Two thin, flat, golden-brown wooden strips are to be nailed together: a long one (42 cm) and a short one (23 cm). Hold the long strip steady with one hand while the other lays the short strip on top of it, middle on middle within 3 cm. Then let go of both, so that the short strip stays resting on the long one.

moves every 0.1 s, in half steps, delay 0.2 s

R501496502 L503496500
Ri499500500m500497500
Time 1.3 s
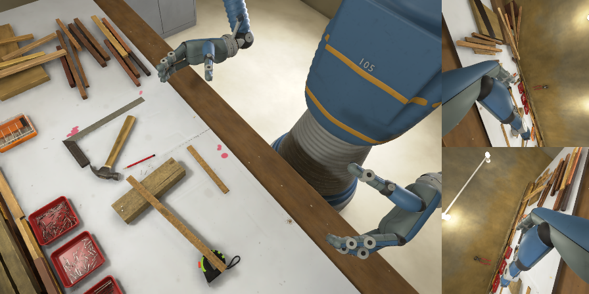C558 R474672432470497405405511530154t526483696i537667699m507668700r478668694e504590539 L583658305403492523524457587154t526517696i537333699m507332700r478331694e734591285

Ri496500500m500469498r500484502
Ri493500499m501430477r500434490
Ri491500499m503413440r502406454
Rm503437432r504419417
Rm503473451r504462425
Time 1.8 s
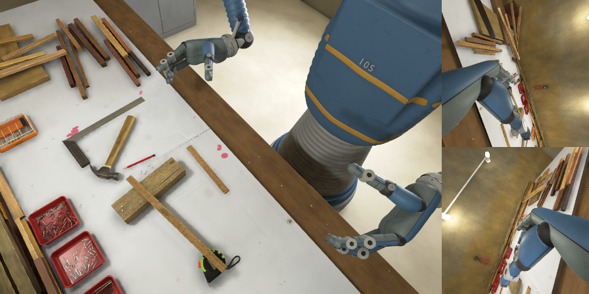C558 R474672432470497405405511529123t526483696i530667698m508597675r478603682e504589539 L583658305403493523524457587154t526517696i537333699m507332700r478331694e734591285

Rm501494480
Rm500498490r500500488
Rm500499493
Rm500500495
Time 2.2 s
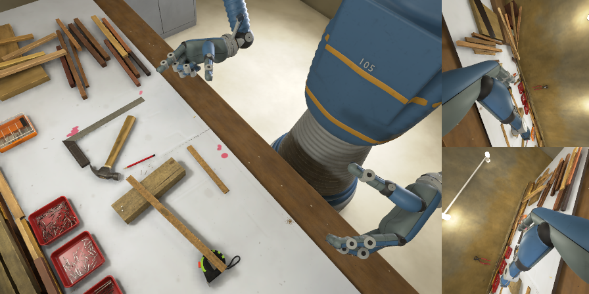C558 R474672432470497405405511530110t526482696i527667697m510570626r482565608e504589539 L583658305403492523524457587154t526517696i537333699m507332700r478331694e734591285

hold
Li499500500m500503500
Li496500500m500531498r500517502
Li493500499m501570477r500566490
Li491500499m503586440r502594454
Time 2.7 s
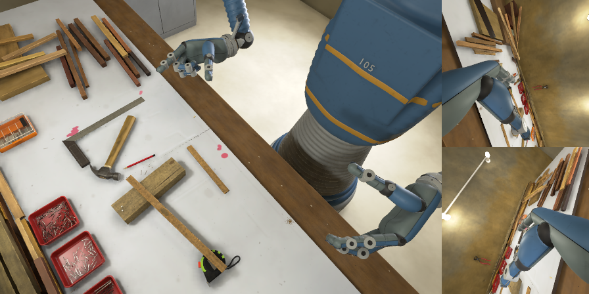C558 R474672432470497405405511530110t526482696i527667697m510570620r481565607e504590539 L583658305403492523524457587154t526517696i536333698m507340700r478335694e734591285

Lm503563432r504581417
Lm503527451r504538425
hold
Lm500502490
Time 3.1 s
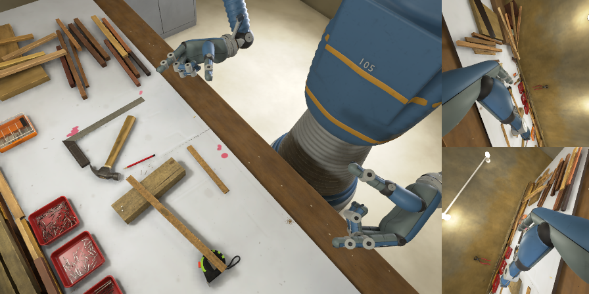C558 R474672432470497405405511530110t526482696i527667697m510570620r481565607e504590539 L584658305403493523524457587111t526518696i527333697m510428631r481436619e734591285

Lm500501493r500500497
hold
hold
R503498500t500501500i500496501 L501498502t500499500i500504501
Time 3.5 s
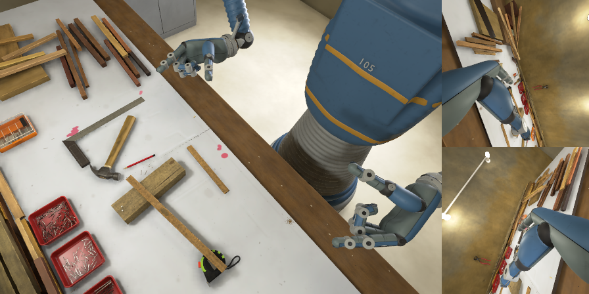C558 R474672432470497405405511530110t526482696i527667697m510570620r481565607e504590539 L583658305403493523524457587110t526518696i527333697m510430621r482435607e734591285

R504498492504498502500t500509502i500483502 L493500498496502498500t500491502i500517502
R506500481507494502500t500513502i500481502 L480500493494504495500t500487502i500519502
R510502463514488505500t500514502i500485501 L459504486488508491500t500486502i500515501
R513504448519482506500i499488500 L440508480484512485500i499512500
R517508432526476508500i499488500 L421512474478516481500i499512500
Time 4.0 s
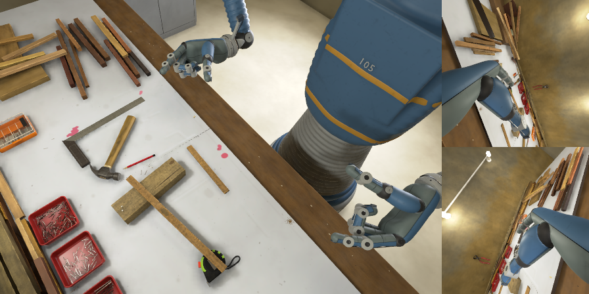C558 R474672430472499404405510528092t527491698i527649700m510570620r481565607e504588537 L581658304403494525525459588092t527509698i527351700m511430620r482435606e729588284

R520510420530472510500t500501498i500489500 L407512470473518478500i500511500
R521512412534470512500t500502498i500488500 L399514469469518476500t500498498i500512500
R521514409536470511500t500507499i500488500 L394516469468518474500t500493499i500512500
R521514409536470511500t500511500i500488497 L394518469468518471500t500491499i500512496
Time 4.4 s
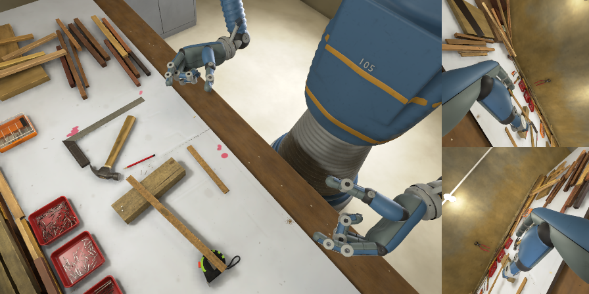C558 R478675417486512402401501515078t527499698i526635700m510570620r481565607e503580525 L567662300406508534530468590078t527502699i526365700m511430620r482435606e712577283

R524516409537472510500t500511500i502488488 L394518469470518473500t500490500i502512488
R524518409538472511500t500511500i504488480 L396518471468518474500t500489500i504512480e352436536
R524520409537470512500t500511500i504490483 L396524471468516474500t500488500i504510483e350446540
R523522408537470512500t500511500i502490491 L395526474467516472500t500489500i503510491
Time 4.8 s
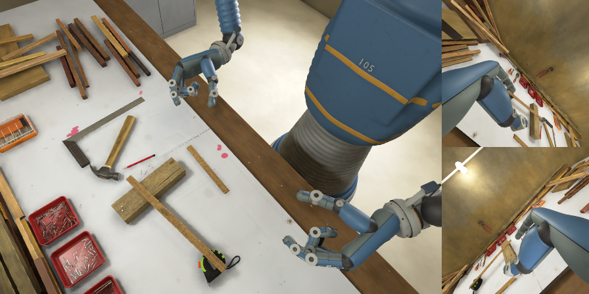C558 R481679403500529404400495498060t527509698i527620696m510570620r481565607e504572513 L551666296413525542537477590061t527492698i527380695m511430620r482435606e696569285

R521526409537470512500t500511499i501490498e532448376 L395528474467516472500t500489500i501510498
R523528410537472512500t501511493i501494499 L395530477468516474500t501489495i500506500
R524532412537472512500t502513488i501495499 L398532477466516475500t502487488i500504499
R525538414537472512500t502512481 L400540480466516475500t502487481i500502500
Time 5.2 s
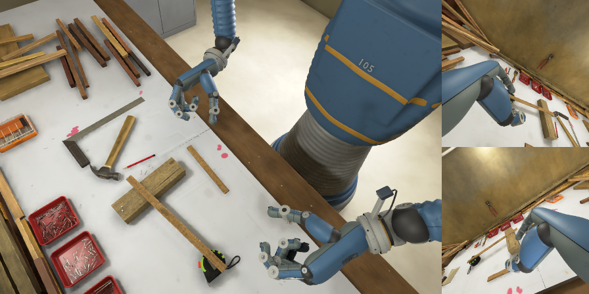C558 R487686385516551416404490475038t527524698i531605679m510570620r481565607e509560490 L531674290426548546547489587038t527477698i531395679m511430620r482435606e669562292

R523542415537472512500t501512484i500498500 L401544482466516475500t501488483
R523548420535472514500t501509490 L405550487468514477500t500491489i500501500
R522552429534474512500t500507496 L412556489468514477500t500493496
R520552440531476512500t500506499 L426556495470512480500t500494499
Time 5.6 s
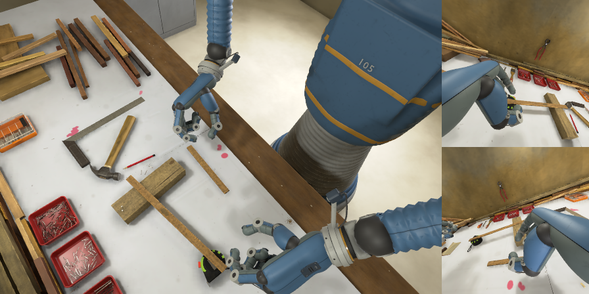C558 R491694371526569433411491456020t529540678i532602678m510570620r481565607e515557472 L513683286440566545557496582020t529460679i531398679m511430620r482435606e650565298

R517550452526480511500t500494503 L442554499472512483500t500503502i500501500
R512544469520484510500t501503500 L461550502477508490500t501497500
R510538480513490508500e511528444 L475544504482504493500
R506528488508494504500t500506498 L486534505489500496500
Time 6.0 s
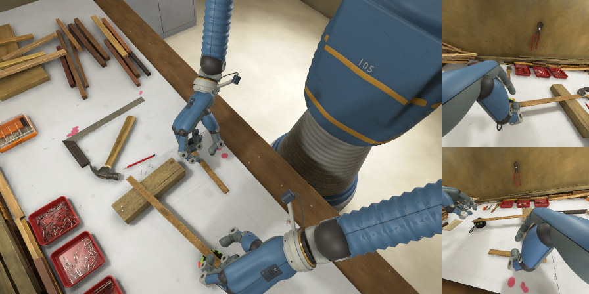C558 R494705361531581451419496442017t529543678i532602679m510570620r481565607e519559459 L501694285454580539565501576016t529456677i531398679m511430620r482435606e635571304

R506522495 L494524505t500498499
hold
R503502500500502503500
L501498502498500501500
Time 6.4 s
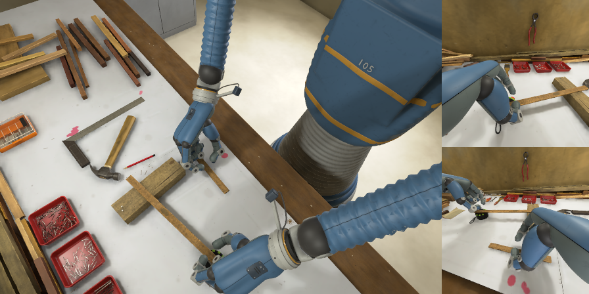C558 R495711359532584456422497438012t530548676i532602679m510570620r481565607e520561455 L499700285457583535566503575012t530452676i531398679m511430620r482435606e629573308

hold
hold
hold
hold
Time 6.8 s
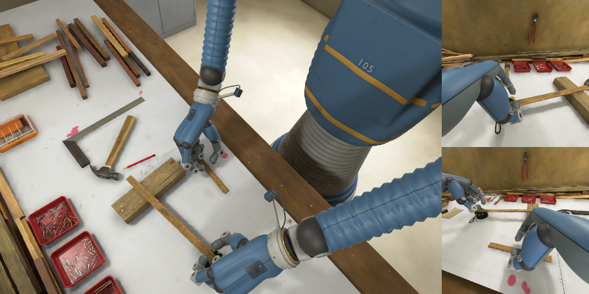C558 R495711359530584456421496439012t530548676i532602679m510570620r481565607e521561453 L498701285456583535566504575012t530452676i531398679m511430620r482435606e628573308

R502496503 L504494505
R502494503
L504492505
hold
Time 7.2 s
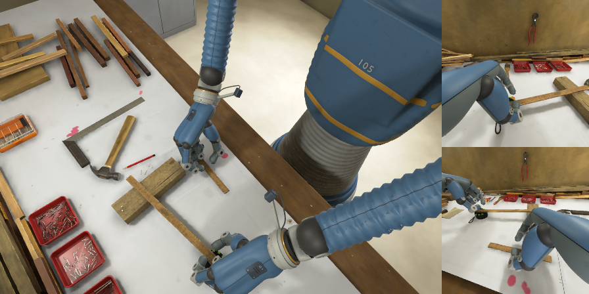C558 R495711359530584456421496439012t530548676i532602679m510570620r481565607e521561453 L499701285456583535566504575012t530452676i531398679m511430620r482435606e628573308

hold
hold
R503502500 L500502503
R501508502 L500510503
R502516503 L500518503
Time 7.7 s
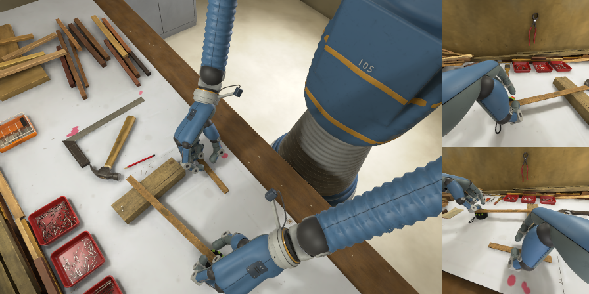C558 R495711359530584456421496439012t530548676i532602679m510570620r481565607e521561453 L499700285456583534566504575012t530452676i531398679m511430620r482435606e628573308

R502522503 L501524502
R502526503 L501526502
R501524502 L501526502
R501518502 L501518502
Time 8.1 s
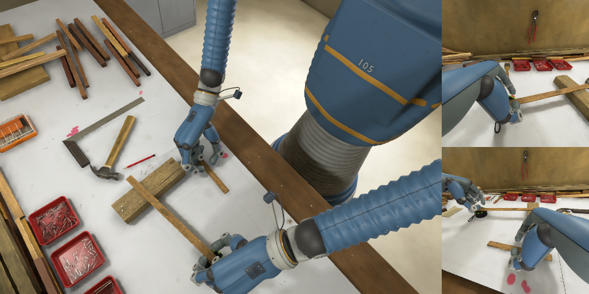C558 R495715359531584456421496439012t530548676i532602679m510570620r481565607e520564452 L498705285456583535566503575012t530452676i531398679m511430620r482435606e627576308

R503512500 L501512502
hold
hold
R500502503i499500500
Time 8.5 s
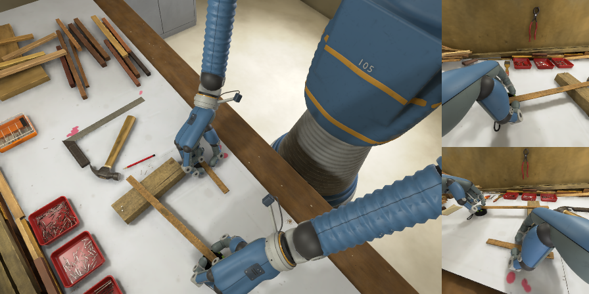C558 R495717359530584456421495438012t530548676i532602678m510570620r481565607e519566451 L498708285456583535566503575012t530452676i531398679m511430620r482435606e626579307

Rt500502500i500496500 Lt500497500i501504500
Rt500503500i500495500 Lt500496500i501505500
Rt500504500 Li501505500
Rt500504500i500495500 Lt500497500i500505500
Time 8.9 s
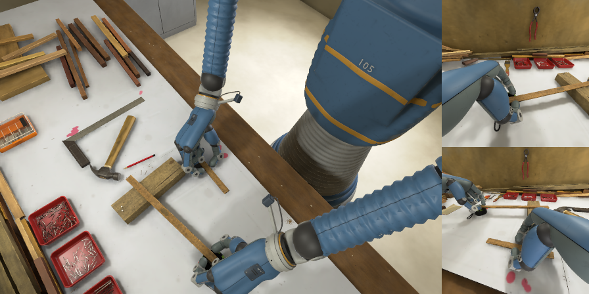C558 R495718359529585456421495438009t530550676i532599679m510570620r481565607e520566450 L498708285456583535566504575008t530450676i532401679m511430620r482435606e626579307

Ri501495500 Lt500497500i500505500
Rt500503500i501495500 Li500505500
Rt500503500i501495500 Lt500501500i500501500
Rt500499500i500499500 Lt500500499i500502498m500500498r500500499
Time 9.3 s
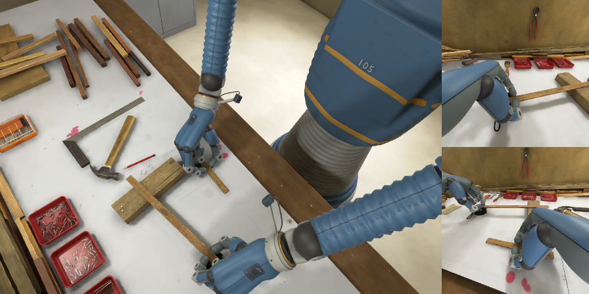C558 R495718359530585456421496439002t530553676i533593679m510570620r481565607e519566451 L498708285456583535566504575003t530447676i532406679m511430620r482435606e626578307

Rt500501499i500498498m500500499r500500499 Lt500498499i501503498m500500495r500500496
Rt500503498i500496497m500500495r500500496 Lm500501495r500500495
Rt500505498i500495497m500499495r500500495 L502498503t500496499i500504499m500501495r500500495
Rm500499495r500500495 Li500503499m500500495r500500495
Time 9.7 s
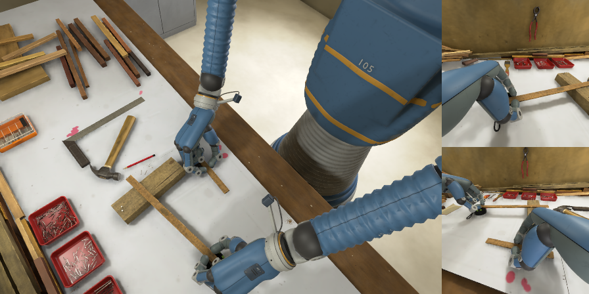C558 R495718359530584456421496439003t530553676i533592679m510570619r481565606e519567451 L498708285456583535566504575003t530448676i533407678m511430617r482435604e626578307

Rt501506498i501494498m500500495r500500495 Lt500497499m500500495r500500495
Rm500500495r500500495 Lm500500496r500499496
Rm500500495r500501495 Lt500496499m500499496r500499497
Rm500500495r500501496 Li501504499m500499496r500498497
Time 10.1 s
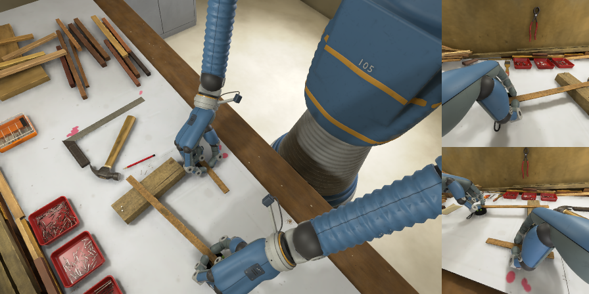C558 R495718359530585456421496439002t530553676i533592679m511570611r481565599e519566451 L498708285456583534566504575003t530448676i533407678m511431610r482435597e626578307

R503496500m500500495r500501496 Lt501495498m500499496r500499497
R503484500m500500495r500501496 Lt501494498i501505498m500499496r500499496
R502470499m500501496r500501496 Lm500499496r500499497
R497444492499498498500t500505498i500496498m500501497r500502497 Lm500499497r499498497
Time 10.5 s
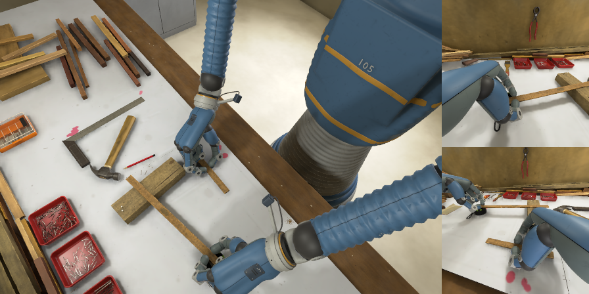C558 R495718359530585456421496439002t530553676i533592679m511570605r481566594e519566451 L498708285456583534566504575003t530448676i533407679m511430605r482433593e626578307

R492426483t500503499i500497499m500502499r500502499 Lm500499498
R484410465500494500500t500504499m500501501r500501502
R476404445500490500500i501496498r500500502
R466410425501486502500t501505498r500500501
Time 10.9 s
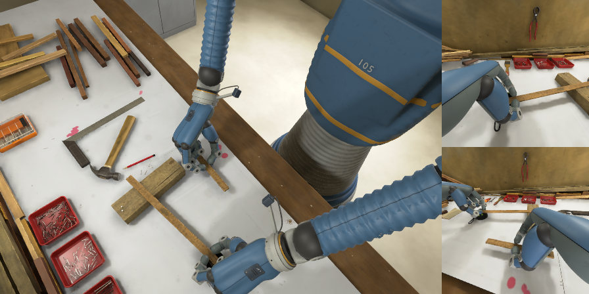C558 R494709357531584456421496438003t529553676i533592679m511571603r481568591e520562454 L498708285456583534566504575004t530447676i533407679m511428602r481431590e626578307

R459424416500486500500i501495497m500500499r500500498
R456444415498490501500m500500498r500501498
R454460422498494501500t501506498i501494497
R455470426497494502500e426644551
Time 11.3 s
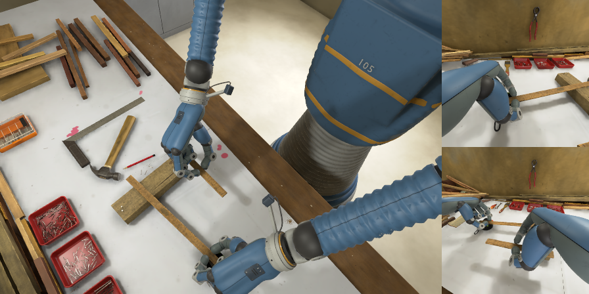C558 R488694342535585461427498431003t529553676i533592679m511572603r481568591e512564469 L498708285456583534566504575004t530448676i533407679m511428602r481431590e626578307

R450482417494494502500r500500499e439662518
R445492406494492502500e459668478
R445510396494492502500 L502498503
R447526400494492502500
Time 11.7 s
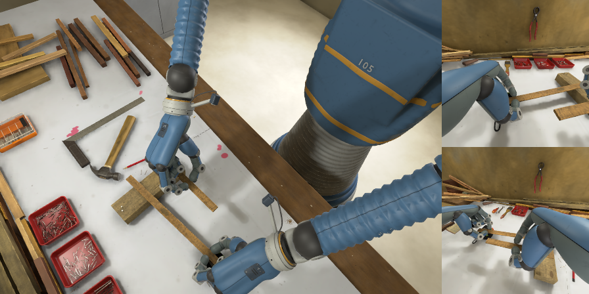C558 R480690328537586464431499427003t529553676i533592679m511572602r481569590e502588474 L498708285456583534566504575004t530447676i533407679m511428602r481431590e626578308

R459542416
R470550437491500502500
R484546462
R493536478 L502498506
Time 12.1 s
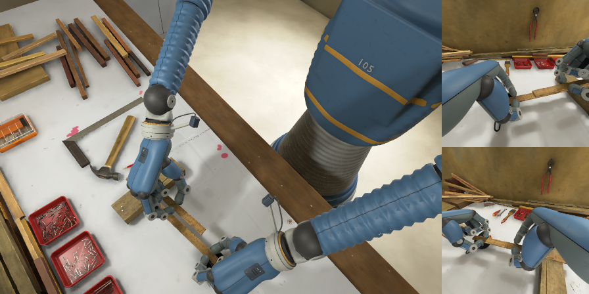C558 R472696313540585467436500423003t529553676i533592679m511572602r481569590e503610461 L498708285456583534566504575004t530448676i533407678m511428602r481431590e625578308

R498520491
hold
L501498504
Rt501505498i501496498m500501499
